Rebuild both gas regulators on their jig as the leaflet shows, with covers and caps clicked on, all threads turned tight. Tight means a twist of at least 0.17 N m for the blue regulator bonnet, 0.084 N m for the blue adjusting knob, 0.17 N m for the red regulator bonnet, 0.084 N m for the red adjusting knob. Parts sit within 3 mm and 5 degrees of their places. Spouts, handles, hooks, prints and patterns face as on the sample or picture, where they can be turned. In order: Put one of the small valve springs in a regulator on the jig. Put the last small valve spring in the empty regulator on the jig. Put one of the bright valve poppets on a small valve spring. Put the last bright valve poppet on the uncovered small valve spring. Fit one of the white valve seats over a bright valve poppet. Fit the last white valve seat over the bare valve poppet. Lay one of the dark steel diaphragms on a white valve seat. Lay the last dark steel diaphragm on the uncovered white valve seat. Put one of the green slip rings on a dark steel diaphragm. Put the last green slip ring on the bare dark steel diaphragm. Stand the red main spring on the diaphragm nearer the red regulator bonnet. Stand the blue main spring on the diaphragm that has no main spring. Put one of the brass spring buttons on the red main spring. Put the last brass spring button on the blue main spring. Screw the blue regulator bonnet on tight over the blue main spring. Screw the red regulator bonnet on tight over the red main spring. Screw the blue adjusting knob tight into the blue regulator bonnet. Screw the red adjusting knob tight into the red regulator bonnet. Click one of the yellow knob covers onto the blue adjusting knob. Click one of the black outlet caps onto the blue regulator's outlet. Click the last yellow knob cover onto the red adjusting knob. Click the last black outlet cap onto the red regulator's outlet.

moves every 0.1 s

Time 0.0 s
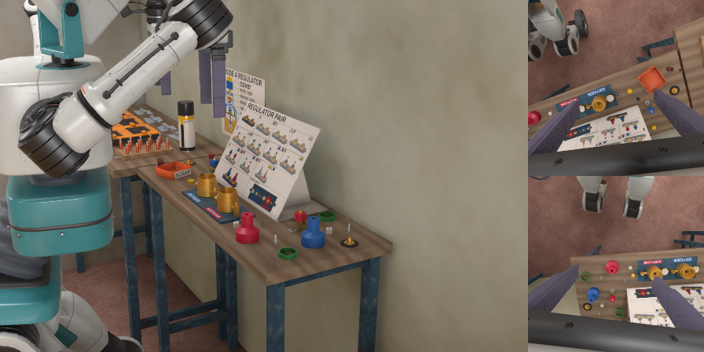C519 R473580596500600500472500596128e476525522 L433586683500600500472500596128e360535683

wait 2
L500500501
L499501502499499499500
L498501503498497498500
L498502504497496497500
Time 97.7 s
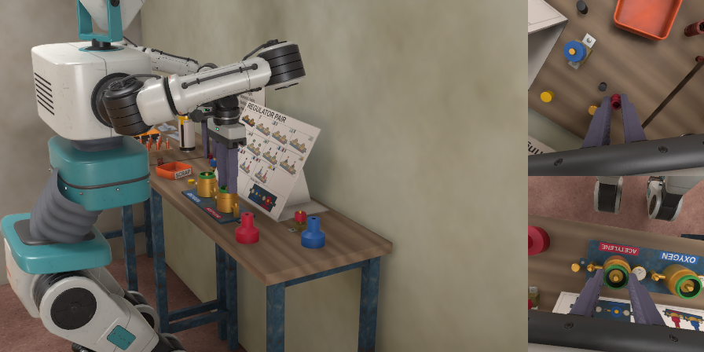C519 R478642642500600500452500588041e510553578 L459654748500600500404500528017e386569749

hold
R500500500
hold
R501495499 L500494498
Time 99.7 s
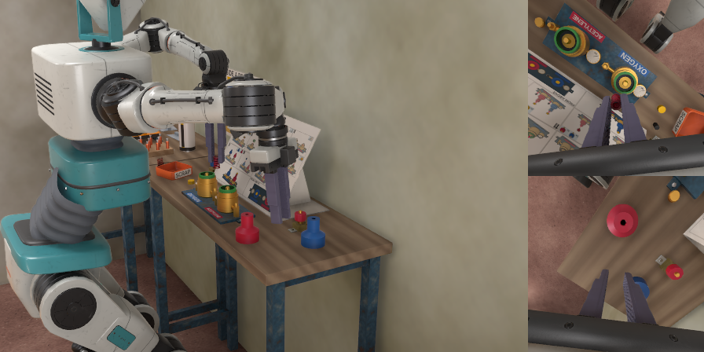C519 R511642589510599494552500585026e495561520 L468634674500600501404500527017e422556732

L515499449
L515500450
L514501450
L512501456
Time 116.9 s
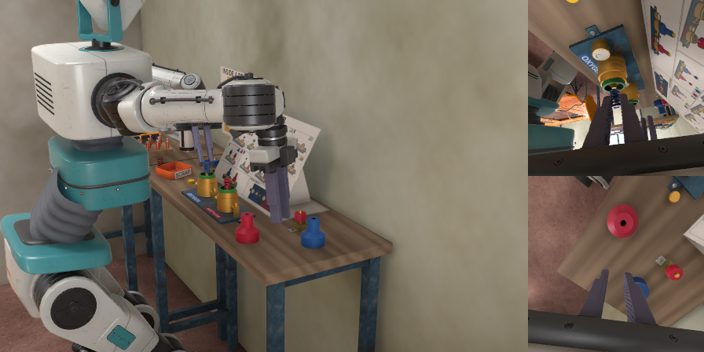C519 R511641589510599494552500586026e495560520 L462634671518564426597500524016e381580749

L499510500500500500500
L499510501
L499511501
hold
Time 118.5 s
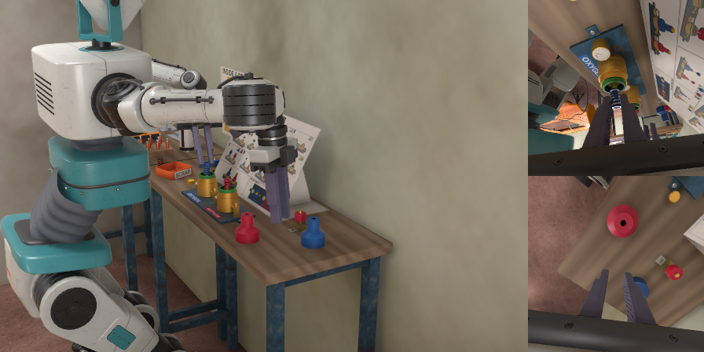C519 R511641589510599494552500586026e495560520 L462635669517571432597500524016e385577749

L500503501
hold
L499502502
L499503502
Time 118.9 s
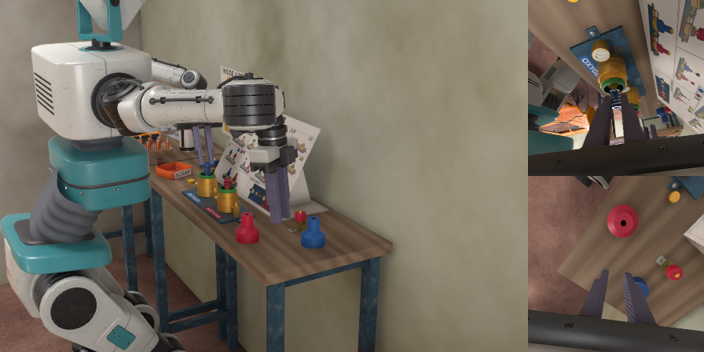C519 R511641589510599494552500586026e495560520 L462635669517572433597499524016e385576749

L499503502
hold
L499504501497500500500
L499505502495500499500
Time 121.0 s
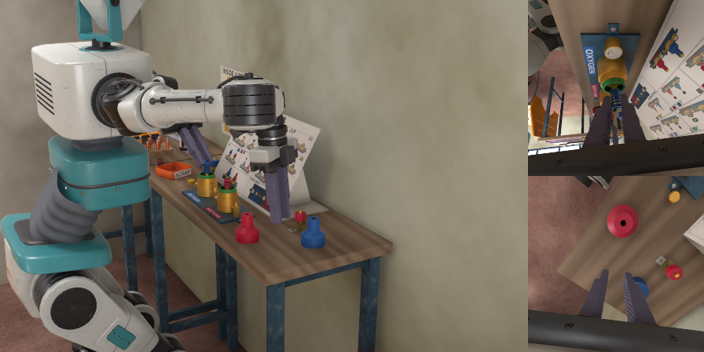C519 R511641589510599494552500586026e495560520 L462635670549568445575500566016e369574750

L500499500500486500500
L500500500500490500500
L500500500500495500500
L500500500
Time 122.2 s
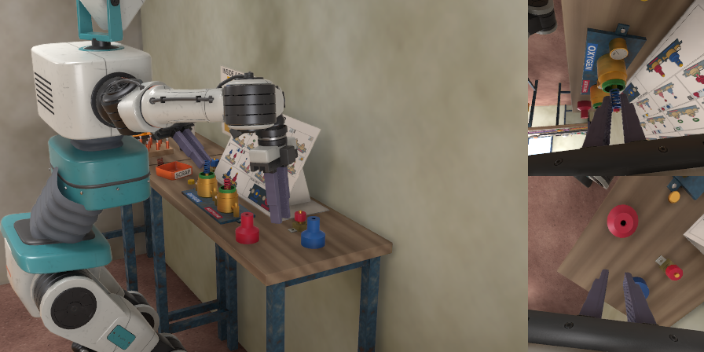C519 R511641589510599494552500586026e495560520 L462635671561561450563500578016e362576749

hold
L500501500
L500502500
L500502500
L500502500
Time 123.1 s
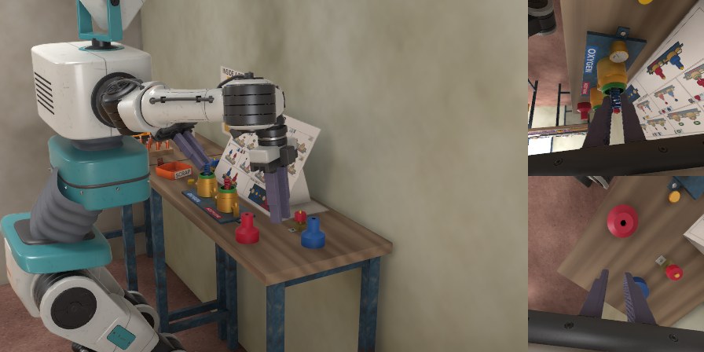C519 R511641589510599494552500586026e495560520 L462636671561562450563500578016e362577749

hold
hold
L500502500
L500503500
L500503500
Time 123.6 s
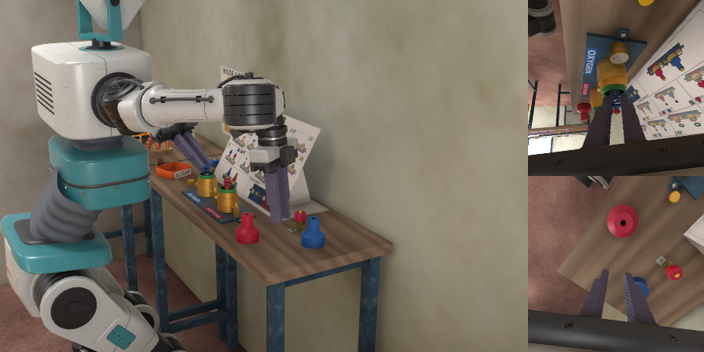C519 R511641589510599494552500586026e495560520 L462637671561562450563500578016e363577749

L500503499
hold
L500501500
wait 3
L500500500500500500510
L500500500500500500508
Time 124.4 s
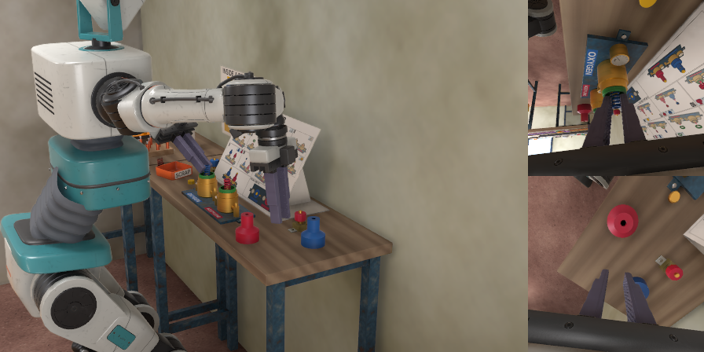C519 R511641589510599494552500586026e495560520 L462638671561562450563500578016e363577749

hold
hold
hold
hold
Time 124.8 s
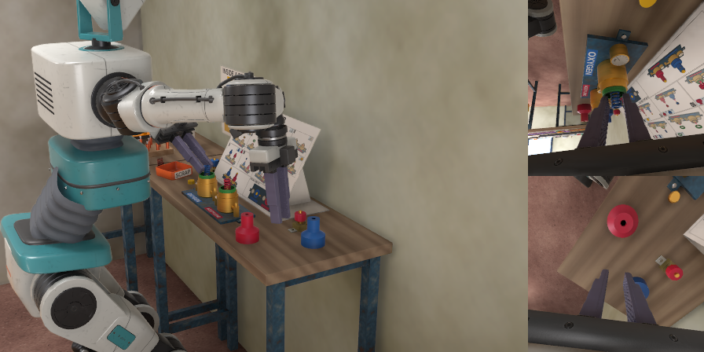C519 R511641589510599494552500586026e495560520 L462638671561562450563500578024e363577749

R499500506 L500495500
R499500517 L500485500
R497501529 L500481506501499501500
R494502541 L500484515502498502500
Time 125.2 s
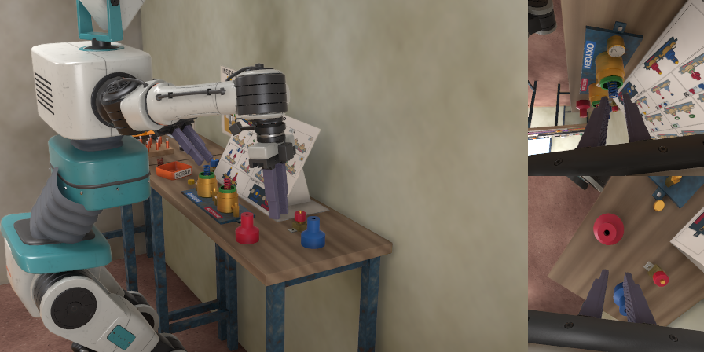C519 R510642596510599494552500586026e500558527 L462633672561562451562500578024e361575748

R489505546 L499490527503493504509
R482508546e519492553 L498496541505485509500
R475511541e514495550 L497501548507481513500
R468515534e510499547 L498504550508479514500
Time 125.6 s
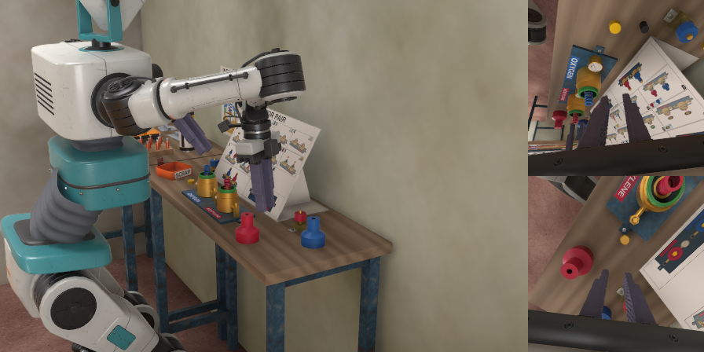C519 R500646618511599493552500585026e509554551 L461631691559575471543501590030e356573747

R469516525e507504538 L500507550507478515500
R476514516 L502508549505478516500
R486510510 L504511547504479516500
R495504504 L505512546503479516500e531491503
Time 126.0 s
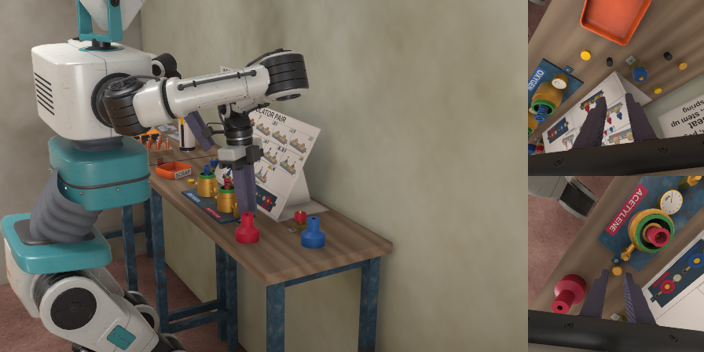C519 R491651624511599494552500586026e511556564 L462635712545589495511500599033e363570749

L507513545501478517500
L508514543500478517500
R500500500 L509516541499479516500
L510516540497479516500
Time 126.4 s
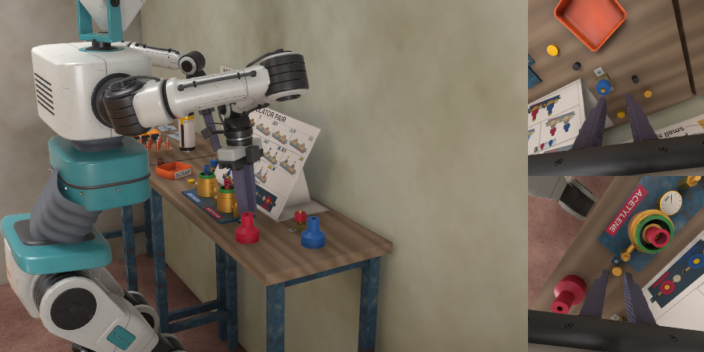C519 R491651624510599494552500586026e511556564 L465640729524597504482500598033e378568750

L510516539496479515500
L510518538496480514500
L509518531496485511500
L507518521498491505500
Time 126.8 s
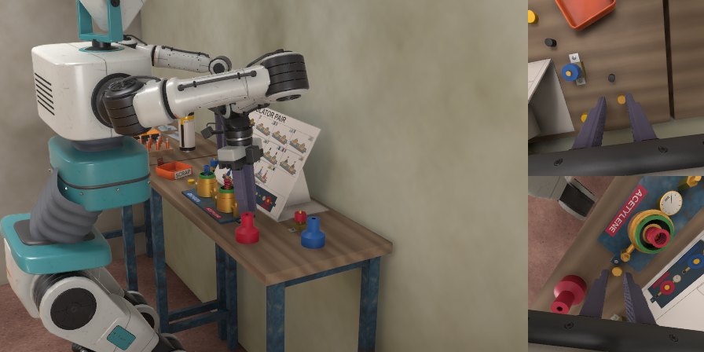C519 R491651624510599494552500586026e511556564 L470649746500600499453501588033e394569747

L504514512500496501500
L501507506
L500501502
hold
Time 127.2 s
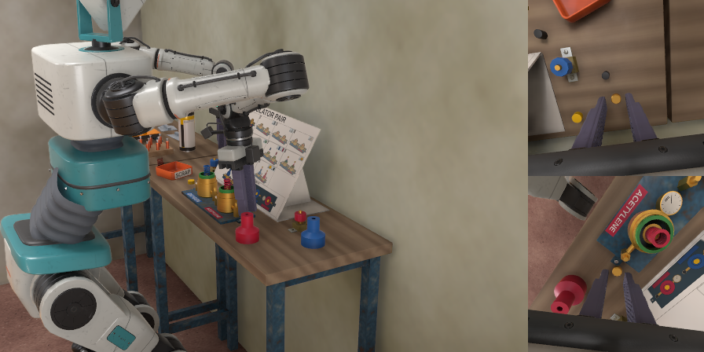C519 R491651624510599494552500586026e511556564 L470652748500600500452500587033e396571747

hold
R500508500
R500515501
R500513501
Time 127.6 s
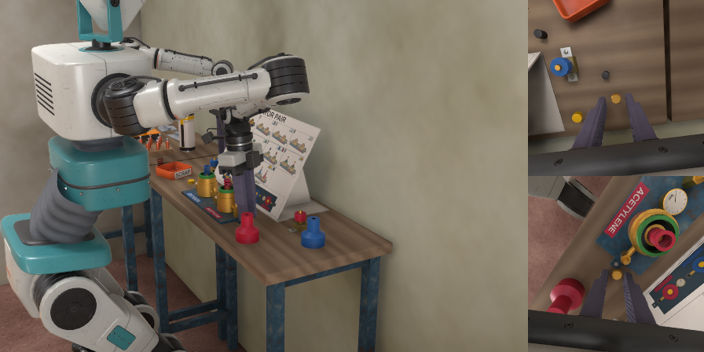C519 R491655624510599494552500585026e512558565 L470652748500600500452500587033e396571747

R500506500
R500502500
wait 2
R500500500500500500487
hold
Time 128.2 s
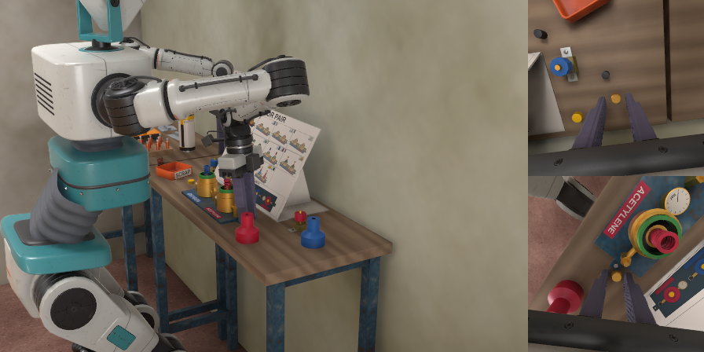C519 R491656624510599494552500586026e512559565 L470652748500600500452500587033e396571747

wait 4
R500499500500500500494
hold
R500500500
hold
hold
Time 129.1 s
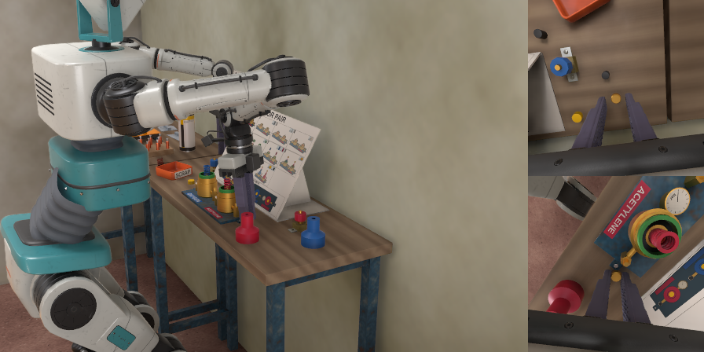C519 R491656624510599494552500586017e512559565 L470652748500600500452500587033e396571747

R499490501
R499478502
R496467505
R493461509e495478504
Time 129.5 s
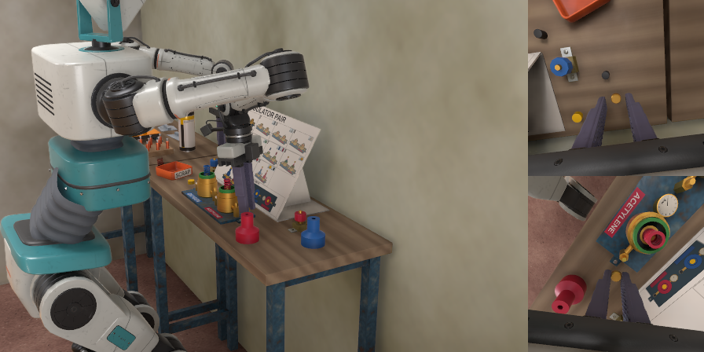C519 R490648625510599494552500586017e511555564 L470652748500600500452500587033e396571747

R487461517e494476516
R482465524e493479525
R479473528e493484531
R479482528e493489533
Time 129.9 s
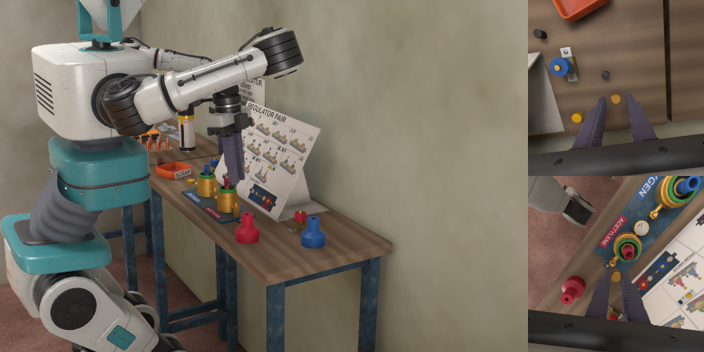C519 R484633633511599494552500586017e508545574 L470652748500600500452500587033e396571747

R484495522
R490505513
R496505506
hold
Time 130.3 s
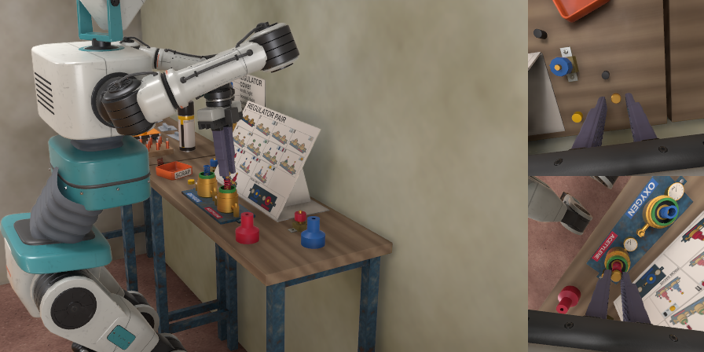C519 R478632642510599494552500585017e506545583 L470652748500600500452500587033e396571747

R500500500 L500500500
hold
R500501500 L500501500
R500502500 L500508500
R500504499 L500514500
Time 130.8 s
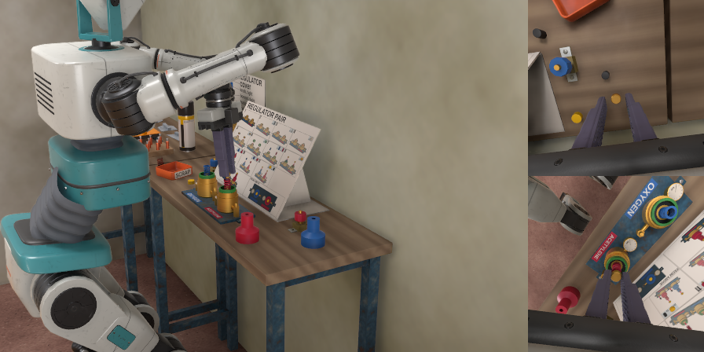C519 R478632642510599494552500585017e507545583 L470653748500600500452500587033e396572747

R500505499 L500511500
R500505500 L500505499500500500481
R500504500 L500502499
R500504500 L500501500
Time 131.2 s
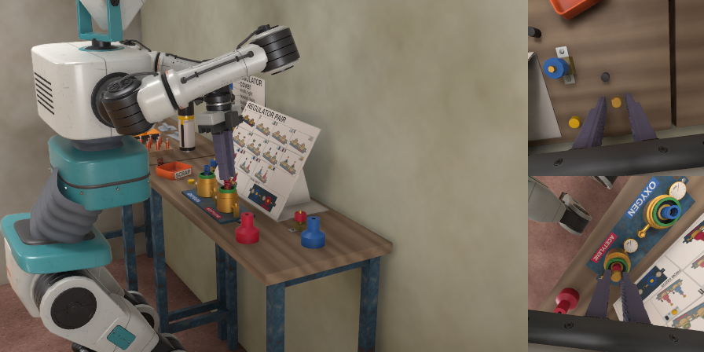C519 R478634642510599494552500586017e507546583 L470656748500600500452500587026e397573747

hold
L500500500500500500494
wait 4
R500500500500500500510
R500500500500500500507
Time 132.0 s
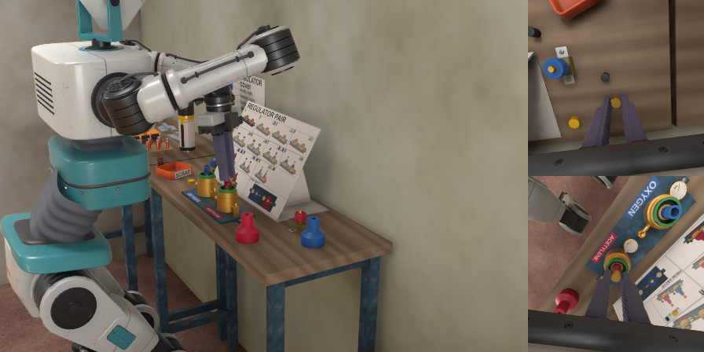C519 R478635642510599494552500586017e507546583 L470656748500600500452500588017e397573747

hold
hold
R501496499 L499495499
R502489498e499498498 L498485495e498490501
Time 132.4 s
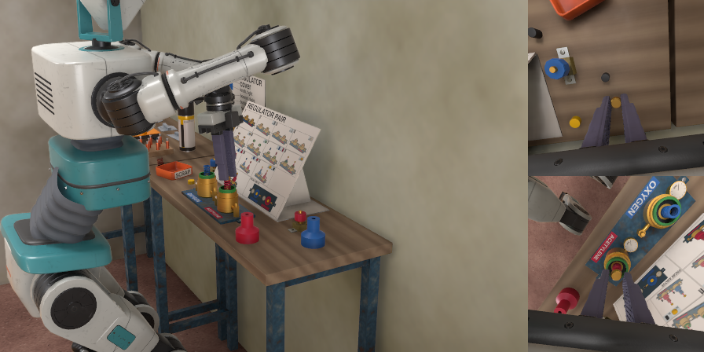C519 R478633641510599494552500586024e507546583 L470655747500600500452500587017e396573747

R509487491500496500518e501494483 L496478485
R520492481501491501500e504499466 L492476472
R529499473501485502500e506506453 L489476462
R534504469501479502500 L488477458
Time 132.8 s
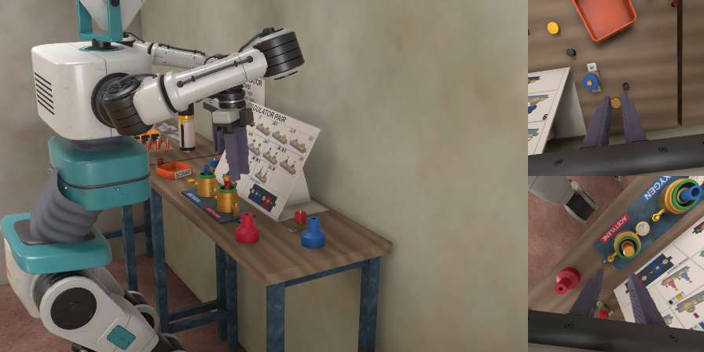C519 R488631632509600497536500593042e508546569 L466644734501600501452500588017e393567748

R536506467500477502500 L488480456
R537506466500476502500 L488482455
R537507465500475503500 L489483454
R536507465499475503500 L490484453e510487496
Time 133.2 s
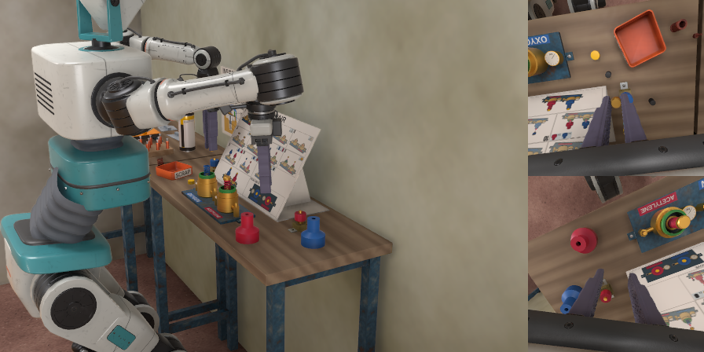C519 R504634617505600501500499600042e507554545 L461636714501600501452500587017e393564747

R537506466499476502500 L493486453
R537506465499476502500e488510469 L495489452
R536507465499476502500e488508473 L498492451
R535506467499477501500 L502495451
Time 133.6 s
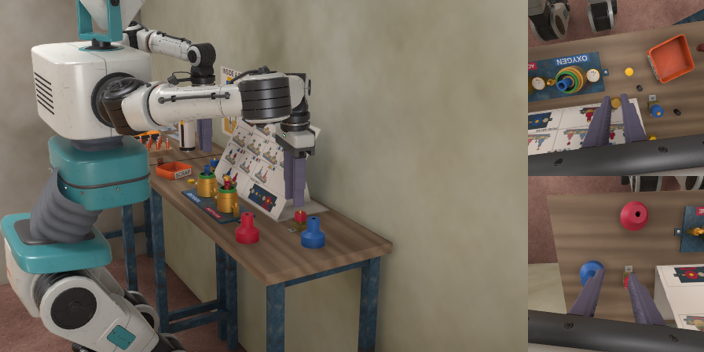C519 R521637602501600501464499593042e502559530 L459632693500600501452499587017e402559744

R530507471499482501500 L505498451
R523507478499490500500 L506500452
R514505487499496500500 L506501459
R506502495 L504502470
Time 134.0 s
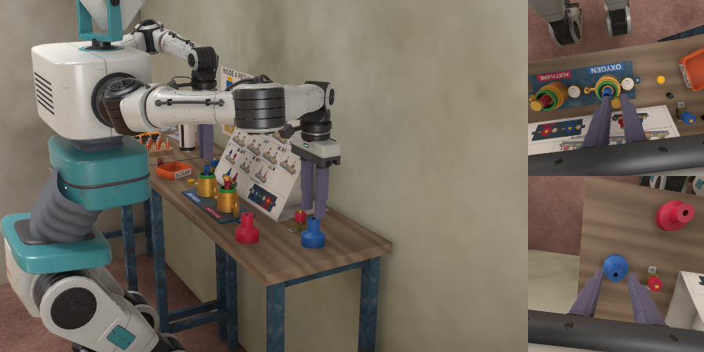C519 R529639593499600500452499588042e500562525 L462632673500600501452499588017e418557735

L503503482
L501502493
L500500499
hold
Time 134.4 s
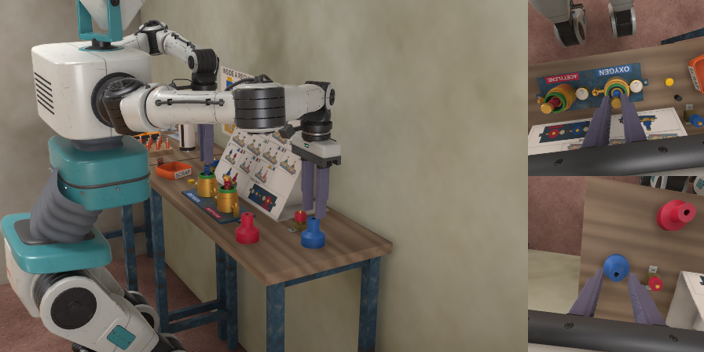C519 R529639593500600500452500588042e500562525 L462632670500600500452500587017e422558733

hold
R499507500 L499502501
R499514500 L499503501
R500517500 L499504501
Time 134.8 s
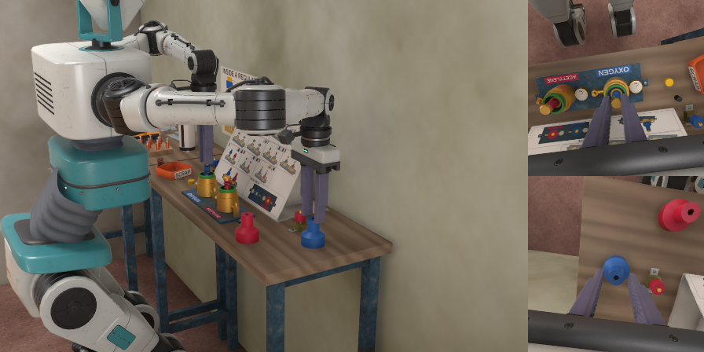C519 R529643594500600500452500588042e500563525 L462633670500600500452500588017e421558733

R501515500 L500505500
R500511500 L500505500
R500506500 L500504500
hold
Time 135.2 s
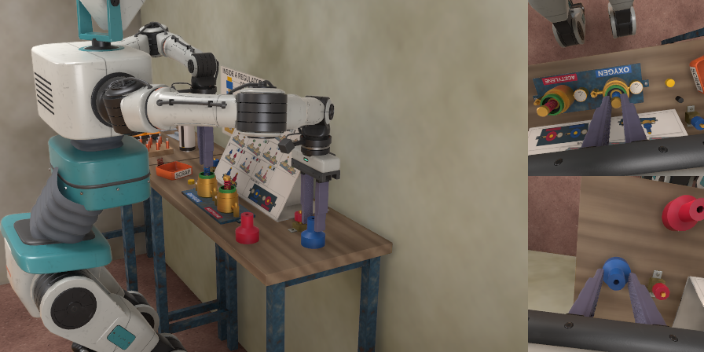C519 R529647593500600500452500588042e500565526 L462635670500600500452500588017e422559733

hold
R500500500500500500478
hold
hold
hold
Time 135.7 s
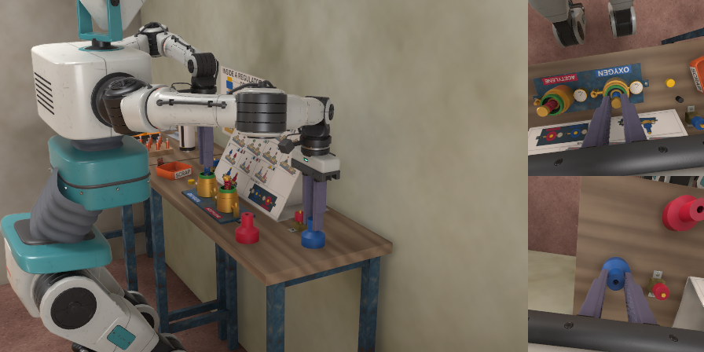C519 R529647593500600500452500588028e500565526 L462635670500600500452500588017e422559733

hold
hold
L500501500500500500510
R500500500500500500490 L500501500500500500507
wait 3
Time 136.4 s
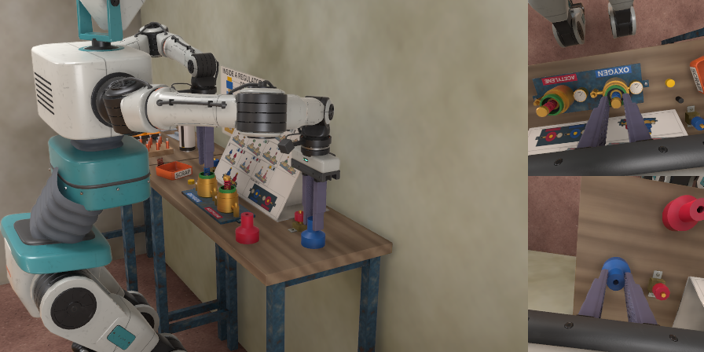C519 R529647593500600500452500588028e500565526 L462635670500600500452500588024e422559733

hold
R498494502500499500500 L500495501
R495484504 L500485502500499500500
R487476510500495500500 L499482510500494500518e490488504
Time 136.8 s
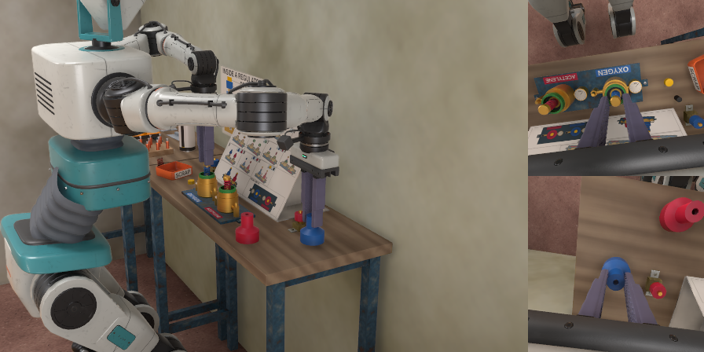C519 R528644594500600500451500587028e500564526 L462632671500600500451500587024e421558733

R476473519500489500500e503487508 L498486522500486500500
R468474526500485500500e505484512 L497493534500478500500
R464476529500482500500e507485517 L496502544500470500500
R463478529500480500500e508485521 L496509548500465500500
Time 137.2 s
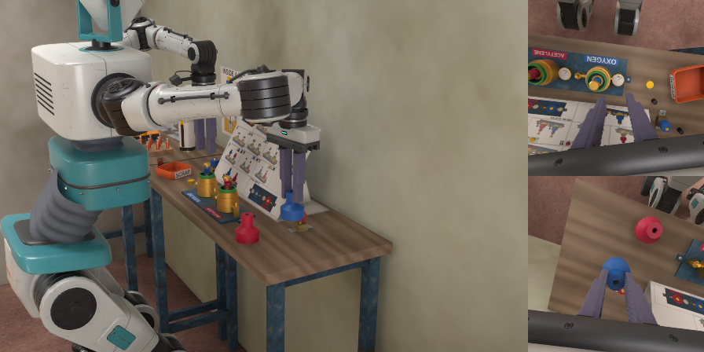C519 R515633604501600500434500575028e502558531 L461629685500600500426500567042e410556740

R464478530500480501500 L496511548500463500500
R464479531500480501500 L496511549500464500500
R464481532500480501500 L496511549500464500500
R464482533500480500500 L496510549501464500500
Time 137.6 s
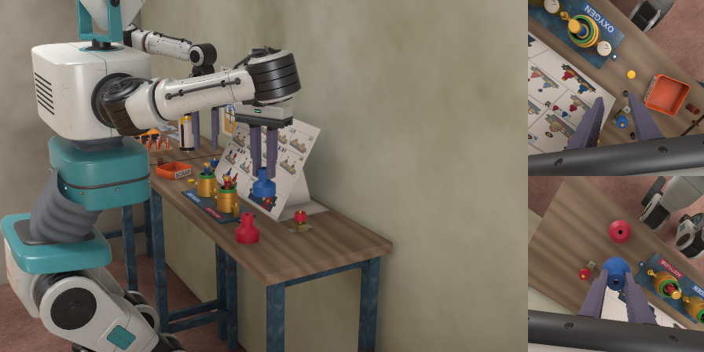C519 R499624618500600499414501551028e506551544 L459634706500600499401500517042e395560746

R465484535501480500500e505484540 L496510548501464500500e476504506
R467487537501480501500e503484544 L495511548501465500500
R468489539500480501500 L496510547501467500500
R469492541500480500500 L497510540500475500500
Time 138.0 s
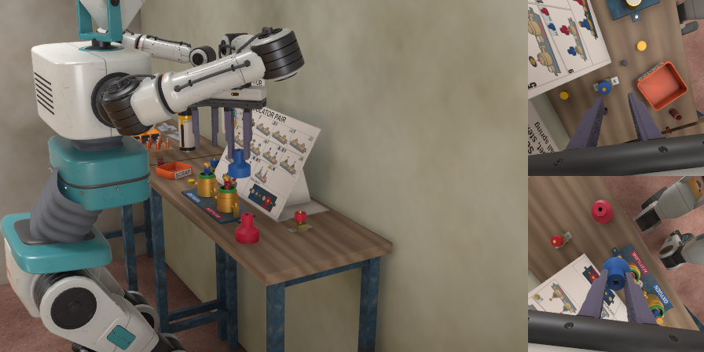C519 R484618634500600499402500522028e508545564 L457638728500600500407500463042e385562749

R471494543501480500500 L497510529500487500500
R473496544501480501500e492496549 L498507517501495500500
R474499544501480501500e489498549 L500502507
R475501544501482500500e487501548
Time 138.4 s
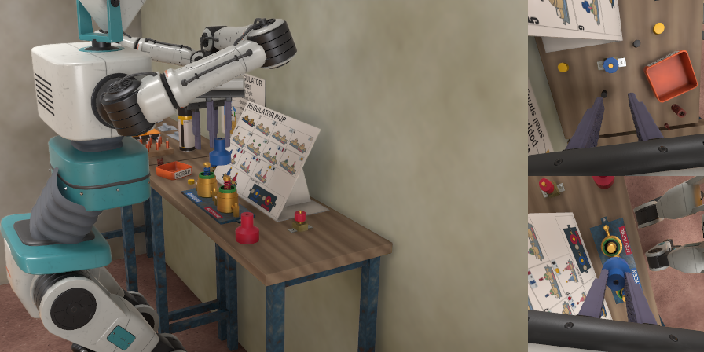C519 R472616654500600499400500491028e505543587 L456642736500600500412500452042e383564749

R475503543501484500500e485504546
R480507536501488500500e486506537
R487512524501494500500
R494511512
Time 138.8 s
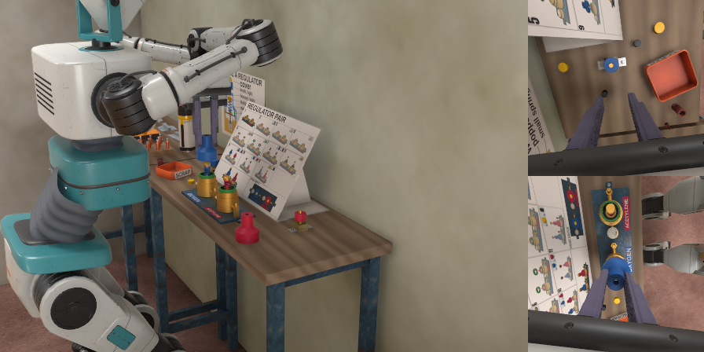C519 R462619669500600499404500473028e499546604 L456641736500600500412500452042e383564749

R498505504
R500501501 L500500500
R501500500
hold
hold
